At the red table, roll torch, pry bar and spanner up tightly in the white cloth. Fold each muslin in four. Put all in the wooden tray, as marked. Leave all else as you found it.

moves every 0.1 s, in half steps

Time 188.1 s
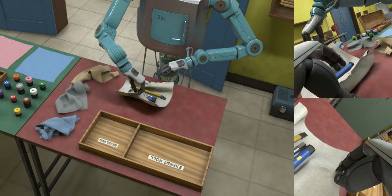C545 R505785548498600494594500465000t516543622i521557625m504553622e460753621 L541794594441580512568542560065t515494625i521413626m504413625e657757615

R507488518504500499500 L499512508523482515500t500497500i500504500m500505500
R506488521 L496514511523480515500t500496500i500505500m500504500
R508488522504500499500 L493516516523480515500t500495500i500505500m500505500
R509488527 L488520520523480515500i500505500m500505500
R510488528503500497500 L484524521523480515500t500494500i500505500m500505500
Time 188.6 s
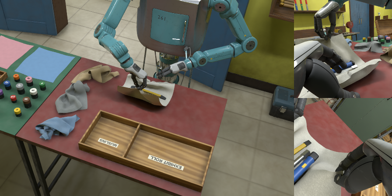C545 R507781554499600497594500465000t516543622i521557625m504552622e459754623 L539798597428567516551536578053t515489624i521420625m504420625e653762631

R511490530503498497500 L480524524523480515500t500496500i500505500m500505500
R510490528504498499500 L480522524521482514500t500496500i500505500m500505500
R509488524 L482522519517486512500t500496500i500505500m500504500
R509490521 L481518515512490508500t500496500
R508490517502500499500 L483514511505494503500t500496500
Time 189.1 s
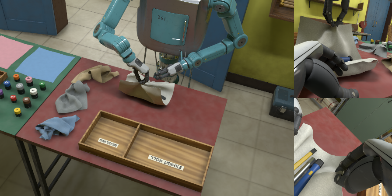C545 R510779561499600499594500466000t516543622i521557625m504552622e458755626 L534803603418556516535526590040t515482624i521427625m504427625e645766646

R506492513 L483512508i500503500m500502500
R504490512 L485512504t500493499i500505499m500503499
R504490512 L485512504t500499500i501500500m500500499
R503492510 L487510503i500498500m500499500
R502492509 L488508504
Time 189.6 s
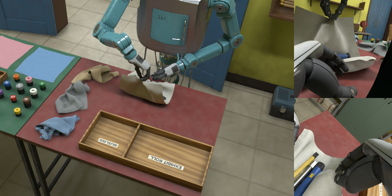C545 R511776564500600500594500466000t516543622i521557625m504552622e457755627 L530806604418555515534526590034t515478624i521429625m504428625e640768649

R503492507 L490508503t500501500i500498500
R502494506 L490506503
hold
hold
hold
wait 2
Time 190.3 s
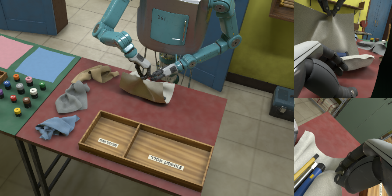C545 R511775565500600500594500466000t516543622i521557625m504552622e457755627 L528807605418555515534526590037t515479624i521427625m504428625e638769649

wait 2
R501496502
R503494503
R502492506
R503490507
R503490507
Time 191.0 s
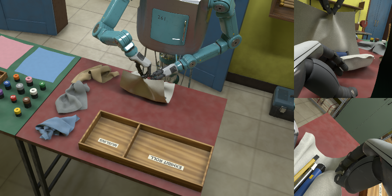C545 R512774566500600500594500466000t516543622i521557625m504552622e456755627 L528807605418555515534526590037t515479624i521427625m504428625e638769649

R503488507
R502488509
R502488509
R503488507500502500500
R503490507
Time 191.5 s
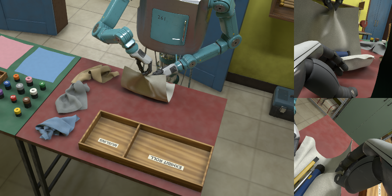C545 R513771568500600500594500465000t516543622i521557625m504552622e456755627 L528807605418555515534526590037t515479624i521427625m504428625e638769649

R502492506
R503494503
R501496502
R501498502
hold
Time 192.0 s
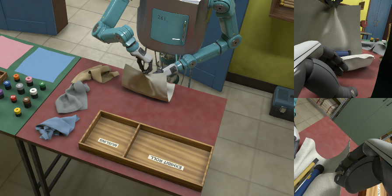C545 R513769569500600500594500465000t516543622i521557625m504552622e456755627 L528807605418555515534526590037t515479624i521427625m504428625e638769649

hold
hold
hold
hold
L499502496
L495502491
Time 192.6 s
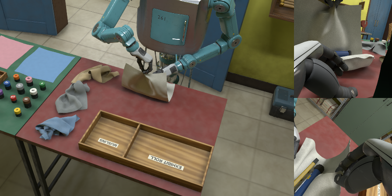C545 R513769569500600500594500465000t516543622i521557625m504552622e456755627 L528807604418555515534526590037t515479624i521427625m504428625e638769649

L496502488
L496500488
L496500488
L495502491
L495502491
